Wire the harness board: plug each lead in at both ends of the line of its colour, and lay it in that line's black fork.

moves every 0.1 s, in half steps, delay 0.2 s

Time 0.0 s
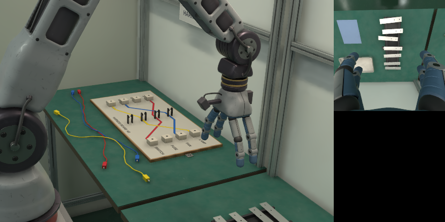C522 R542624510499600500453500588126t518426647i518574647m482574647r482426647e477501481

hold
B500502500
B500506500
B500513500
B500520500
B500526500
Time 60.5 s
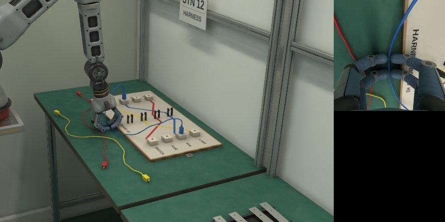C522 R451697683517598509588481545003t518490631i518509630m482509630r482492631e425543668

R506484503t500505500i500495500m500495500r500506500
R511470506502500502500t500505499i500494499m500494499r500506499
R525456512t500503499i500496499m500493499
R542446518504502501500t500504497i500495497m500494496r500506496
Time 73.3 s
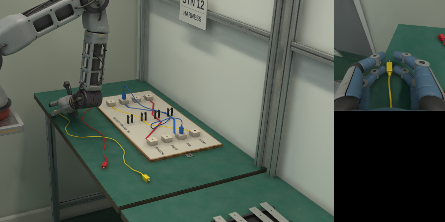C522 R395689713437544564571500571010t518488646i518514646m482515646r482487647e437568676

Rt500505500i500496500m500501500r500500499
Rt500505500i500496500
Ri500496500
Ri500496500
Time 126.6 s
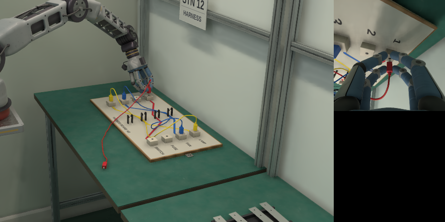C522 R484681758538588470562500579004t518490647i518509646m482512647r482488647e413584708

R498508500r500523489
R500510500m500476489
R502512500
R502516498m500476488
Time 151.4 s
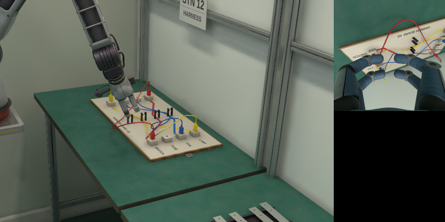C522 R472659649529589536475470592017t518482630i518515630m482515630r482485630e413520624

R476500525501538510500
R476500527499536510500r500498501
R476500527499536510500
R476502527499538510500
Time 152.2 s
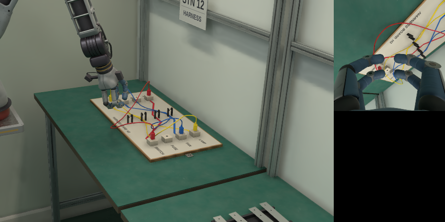C522 R462660660531593518532472590017t518483631i518517630m482517630r482483631e405516636

R482508528499536508500
R482512528499536508500
R481514530499536508500
R485514530499536508500
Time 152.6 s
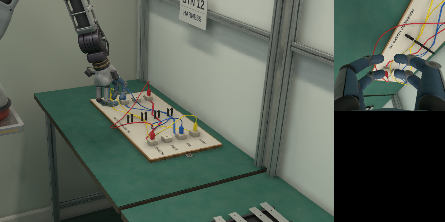C522 R459662665530595510554475580017t518483631i518517630m482517630r482483631e404517643

R488514529499536508500
R488516529499538508500
R490518529499538508500
R492518527499538508500
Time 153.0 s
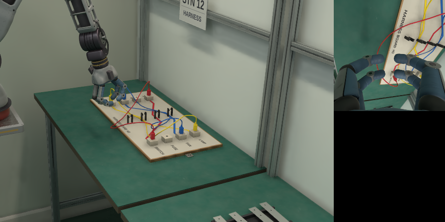C522 R456665671525597501576479562017t518483631i518517630m482517630r482483631e405519650

R494518525499538508500
R496518524499538506500
R499520522499538506500
R499520522499536506500
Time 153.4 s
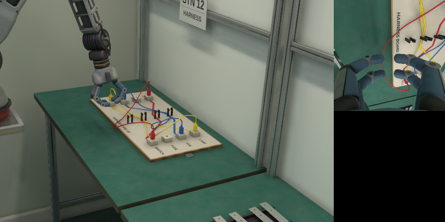C522 R454669676519598494591484538017t518483631i518517630m482517630r482483631e407523657

R499520518499538508500
R502520516499538508500
R504520517499538506500
R504516515499538506500
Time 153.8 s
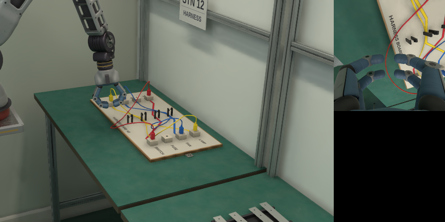C522 R454674681511599488599490507017t518483631i518517630m482517630r482483631e411528662

R504516511499538508500
R505516509499538508500
R507514509499536506500
R505512509501534506500
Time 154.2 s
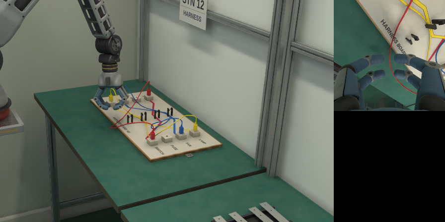C522 R454677683503599485598495482017t518483631i518517630m482517630r482483631e415533665

R503512507501532506500
R503510507499526506500
R501508504499518504500
R502504502500510502500
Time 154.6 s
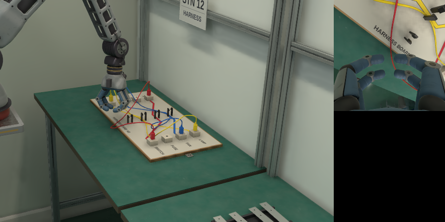C522 R455679685495599485592499460017t518483631i518517630m482517630r482483631e419536667

hold
hold
hold
R502506498502496500500
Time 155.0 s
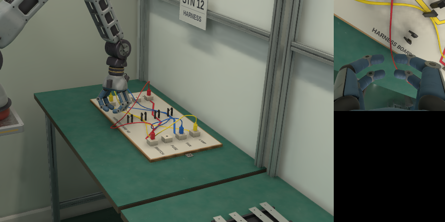C522 R455680685493599486590500456017t518483631i518517630m482517630r482483631e419537667

R503514494504490503500
R504528488507484505500
R504536484511480508500
R504542484509480507500
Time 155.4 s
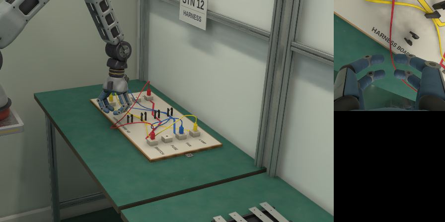C522 R456684683492599489593504464017t518483631i518517630m482517630r482483631e422539666

R502542486507484505500
R499536492506490503500
R499528494
R498520498500498500500
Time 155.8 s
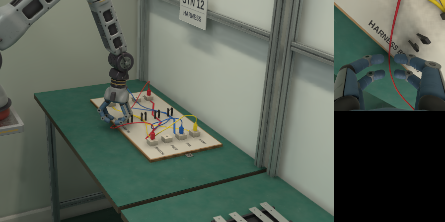C522 R456692681489599493596509474017t518483631i518517630m482517630r482483631e428544665

R498512500
hold
hold
Ri500501502
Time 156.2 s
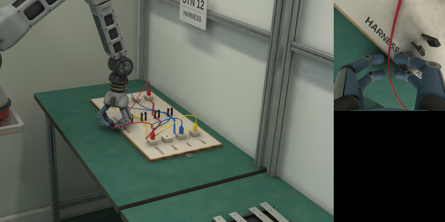C522 R456694681489599493596508474017t518483631i518516629m482517630r482483631e429546666

Ri500502502
Rt500502500i500500502m500499500r500502500
Rt500505500i500497502m500495500r500505500
Rt500505500r500505500
Rt500504500i500497501m500495500r500505500
Rt500503500i500496501m500495500r500505500
Rt500503500m500495500r500505500
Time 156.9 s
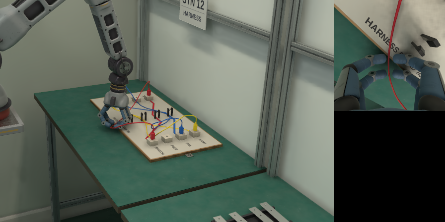C522 R456694681490599493596508474009t518488631i518514629m482512630r482488631e429546666

Rt500503500i500497501m500495500r500505500
Rt500503500i500497501m500495500r500505500
Rt500504500i500497501m500495500r500506499
Rt500504500i500497501m500494499r500506499
Ri500497502m500493499r500504499
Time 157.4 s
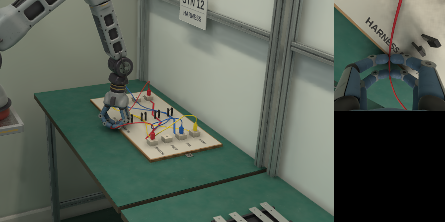C522 R456694681489599493596509474000t518494630i518508629m482508632r482493632e429546666

Rt500504500i500496501m500498498r500502498
hold
Rt500500499i500499500m500496497r500505497
Rt500502498i500496498m500492496r500508496
Rt500504496i500493496m500489494r500511494
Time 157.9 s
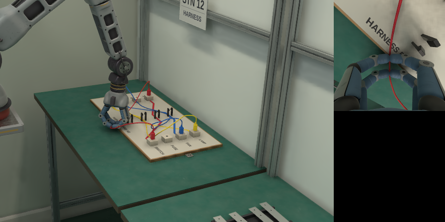C522 R456694681489599493596509474000t518494631i518508631m482508632r482492632e429546666

Rt500506496i500492496m500488493r500512493
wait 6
R498500500
R500496500
R502486500500498500500
R508474503500494500500
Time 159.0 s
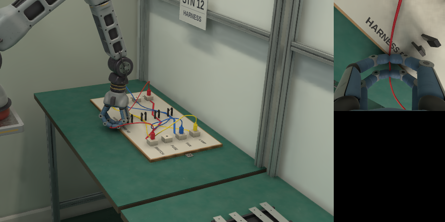C522 R456694681489599493596509474000t518494631i518508630m482506631r482494631e429546666

R515464508502488498500
R526458514503482496500
R539454522505474497500
R550458528505468497500
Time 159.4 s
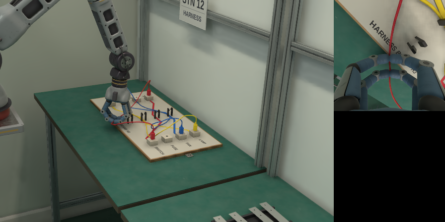C522 R460685683492599494599507485000t518494631i518507630m482506631r482494631e426542664

R560466531505466495500
R565474536505466495500
R569484539505466495500
R571492539505466493500
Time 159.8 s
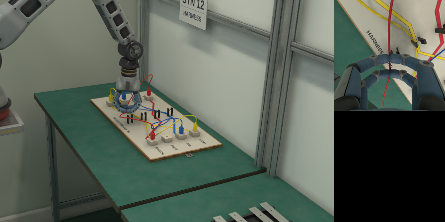C522 R471679689495600496600505508000t518494631i518507630m482506631r482494631e425541664

R569502537505466493500
R564508534505466495500
R554512528505470495500
R543514523505474495500
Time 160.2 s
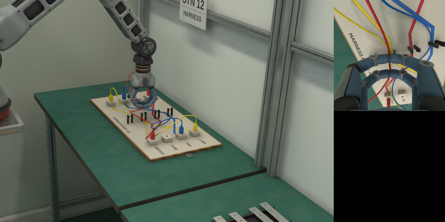C522 R486678697500600499595500533000t518494631i518507630m482506631r482494631e430548666

R526512516505482497500
R515510508502488498500
hold
hold
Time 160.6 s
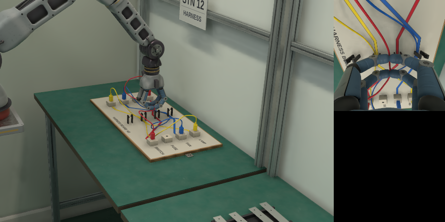C522 R493681701503600502588497547000t518494631i518507630m482506631r482494631e433552667

hold
R500500502
R502500502
R507502505
R513504510
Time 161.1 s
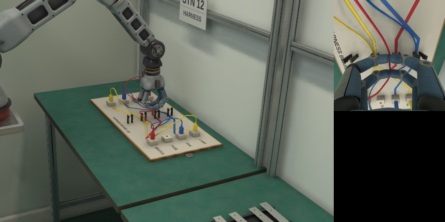C522 R493681701503600502588497547000t518494631i518507630m482506631r482494631e433553667

R516512515500500498500
R516522515
R513532510
R506538503
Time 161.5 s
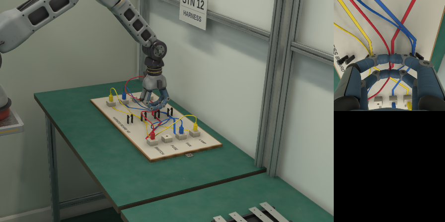C522 R497684704504600502588496547000t518494631i518507630m482506631r482494631e435557669

R502534500
R500530500
R500520500
R500514500
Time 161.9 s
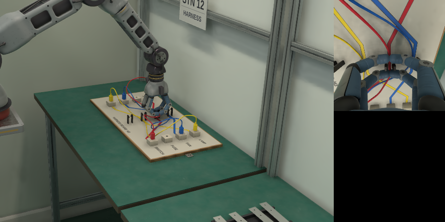C522 R497691704504600502588496547000t518494631i518507630m482506631r482494631e437562670

hold
hold
hold
hold
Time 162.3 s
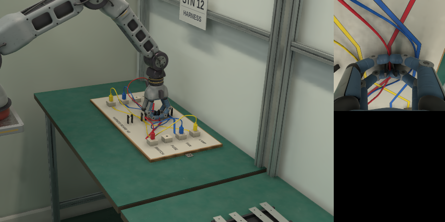C522 R497693704504600502588496547000t518494631i518507630m482506631r482494631e438563670

Rm500489494r500510494
Rt500500498i500498498m500496496r500503496
Rt500490500i500509500m500509499r500491499
Rt500483500i500516500m500517499r500483499
Rt500483501i500517501m500519500r500482500
Ri500511501
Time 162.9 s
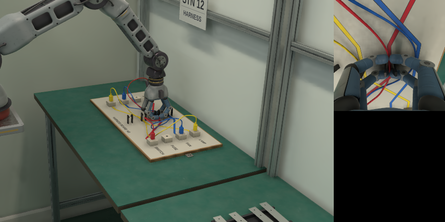C522 R497693704504600502588496547012t518485631i518514630m482512630r482487630e438563670

Rt500496500m500506500r500494500
Rm500501500r500499500
hold
Rt500501500
hold
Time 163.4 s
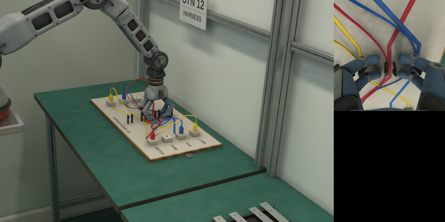C522 R497693704504600502588496547033t518475631i518524631m482525630r482476630e438563670

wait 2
R500496500
R500490500
R500478500
R500464500
R498442498
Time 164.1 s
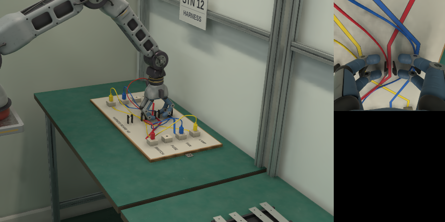C522 R497690704504600502588496547032t518476631i518524631m482525630r482476630e437561670

R499422496
R496408489
R491404478500500502500
R482408459
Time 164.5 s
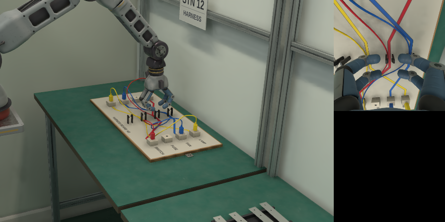C522 R497677703504600502588496547032t518476631i518524631m482525630r482476630e432551667

R474418442
R468432429
R465444420
R465456410498500502500
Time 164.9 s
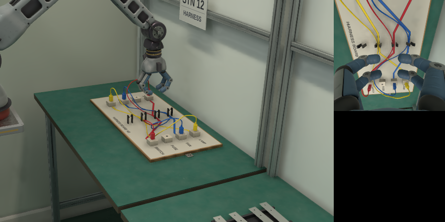C522 R491657691503600502588496547032t518476631i518524631m482525630r482476630e424536657

R463462406
R461470405497500504500
R462474403
R464478402
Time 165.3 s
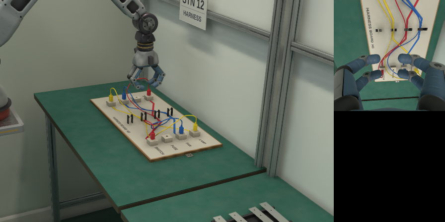C522 R484649674503600502588497547032t518476631i518524631m482525630r482476630e415524645

R462480399
R464484402
R466486404498500502500
R467488406
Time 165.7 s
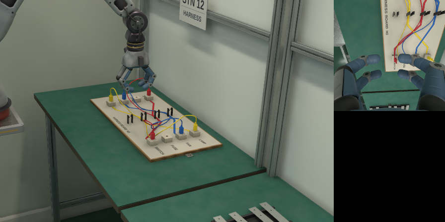C522 R476645653502600501588498547032t518476631i518524631m482525630r482476630e407517634

R469490410
R470490417498500502500
R474492427
R480494444
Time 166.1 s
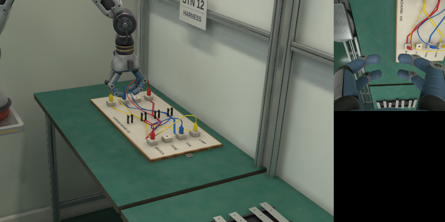C522 R469642633501600501588498547032t518476631i518524631m482525630r482476630e401513626

R487496464
R494498483
R499500496
hold
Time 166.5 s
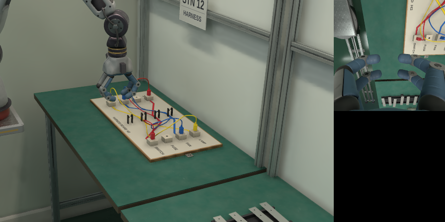C522 R465641623501600501588499547032t518476631i518524631m482525630r482476630e398512622

hold
hold
hold
hold
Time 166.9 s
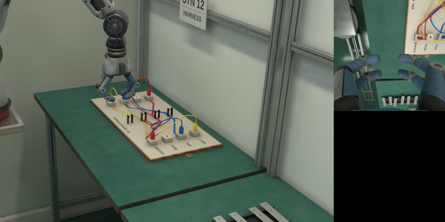C522 R465641623501600500588499547032t518476631i518524631m482525630r482476630e398512622

hold
hold
hold
hold
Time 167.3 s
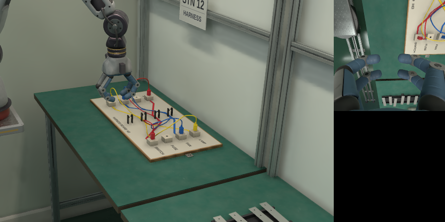C522 R465641623501600500588499547032t518476631i518524631m482525630r482476630e398512622

done
